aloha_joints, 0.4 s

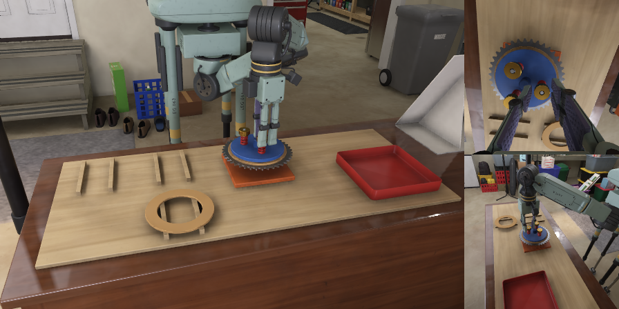R joints -41 120 81 69 64 107 -133, 778 4 125, 0 0 -100, 99 14 0, 34. Torso joints 602. Base. Camera 1520 -257 520, -84 21 -50, 24 97 1
[-0.709, 2.098, 1.414, 1.211, 1.113, 1.875, -2.329, 0.28, 0.602, 0.000, 0.000, 0.000]

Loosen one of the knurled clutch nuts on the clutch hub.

[-0.694, 2.025, 1.316, 1.210, 1.205, 1.942, -1.374, 0.29, 0.602, 0.000, 0.000, 0.000]
